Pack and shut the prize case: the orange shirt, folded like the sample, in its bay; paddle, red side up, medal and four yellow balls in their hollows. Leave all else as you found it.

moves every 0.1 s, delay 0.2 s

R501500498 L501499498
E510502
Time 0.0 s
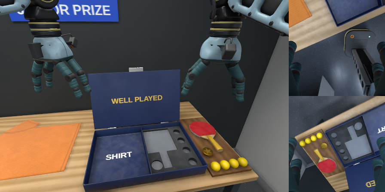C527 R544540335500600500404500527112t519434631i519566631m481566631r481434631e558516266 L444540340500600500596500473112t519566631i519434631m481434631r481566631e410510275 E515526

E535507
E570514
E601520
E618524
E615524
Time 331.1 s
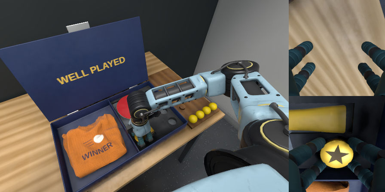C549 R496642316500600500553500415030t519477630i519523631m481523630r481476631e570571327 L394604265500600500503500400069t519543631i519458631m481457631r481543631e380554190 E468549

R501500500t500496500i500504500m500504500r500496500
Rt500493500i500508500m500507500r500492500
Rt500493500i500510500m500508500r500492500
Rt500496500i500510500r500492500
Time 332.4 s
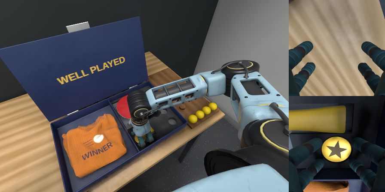C549 R496642316500600500553500415031t519476630i519523629m481522629r481477629e570571327 L394603265500600500503500400069t519543631i519458631m481457631r481543631e380554190 E468549

R501482500
R501480500r500495501e501490502
R502479500e502488502
R505477501
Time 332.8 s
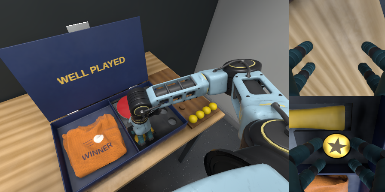C549 R496637316500600500553500415041t518471631i519528631m481528631r481472631e571569327 L394603265500600500503500400069t519543631i519458631m481457631r481543631e380554190 E468549

R511478504
R520479507
R528483510
R532489511
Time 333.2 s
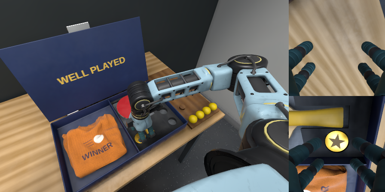C549 R497631316500600500553500415042t518471631i519529631m481529631r481471631e573566327 L394604265500600500503500400069t519543631i519458631m481457631r481543631e380554190 E468549

R533494512
R533498512
R533499512
R534500511
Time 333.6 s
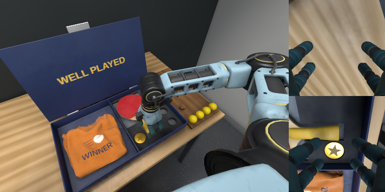C549 R508627320499600500553501415042t518471631i519529631m481529631r481471631e585562322 L394604265500600500503500400069t519543631i519458631m481457631r481543631e380554190 E468549

R535499511
R535500511
R535500511
R535500511
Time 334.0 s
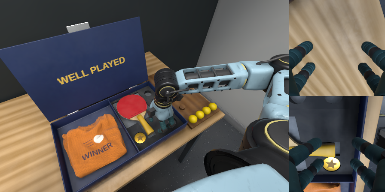C549 R517627324500600500553500415042t518471631i519529631m481529631r481471631e592559316 L394604265500600500503500400069t519543631i519458631m481457631r481543631e380554190 E468549

R536499511
R536499511
R535499511
R535500512
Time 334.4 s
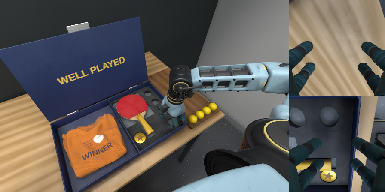C549 R530627328500600500553500415042t518471631i519529631m481529631r481471631e603555306 L394604265500600500503500400069t519543631i519458631m481457631r481543631e380554190 E468549

R534500512
R534500511
R532499510
R532499510
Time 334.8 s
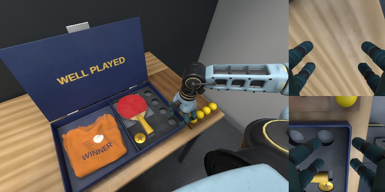C549 R541627332499600500553500415042t518471631i519529631m481529631r481471631e608552298 L394604265500600500503500400069t519543631i519458631m481457631r481543631e380554190 E468549

R531503510e509498483
R532509511e507499485
R528516509
R521521506
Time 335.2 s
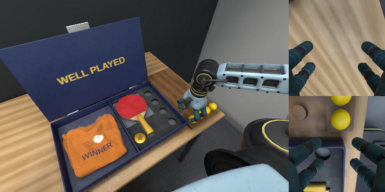C549 R551628336499600500553500415042t518471631i519529631m481529631r481471631e611550292 L394604266500600500503500400069t519543631i519458631m481457631r481543631e380554190 E468549

R512523503
R505523501
R502522500
R501520499
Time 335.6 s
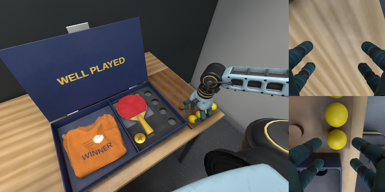C549 R557633338500600500553500415042t518471631i519529631m481529631r481471631e611551291 L394604266500600500503500400069t519543631i519458631m481457631r481543631e380554190 E468549

R501517499
R500514499
R500510499
hold
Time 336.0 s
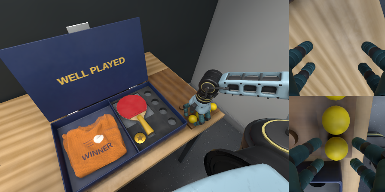C549 R558641338500600500553500415042t518471631i519529631m481529631r481471631e610552294 L394604266500600500503500400069t519543631i519458631m481457631r481543631e380554190 E468549

R500502499
hold
hold
Rt500505500i500495500m500495500r500505500
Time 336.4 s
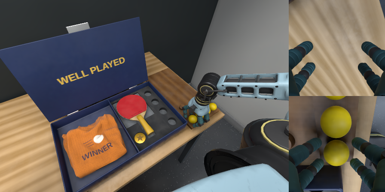C549 R558643338500600500553500415042t518471631i519529631m481529631r481471631e609552295 L394604266500600500503500400069t519543631i519458631m481457631r481543631e380554190 E468549

hold
Rt500505500i500495500m500495500r500505500
Rt500505500i500495500m500495500r500505500
Rt500505500i500495500m500495500r500505500
Rt500505500i500495500m500495500r500505500
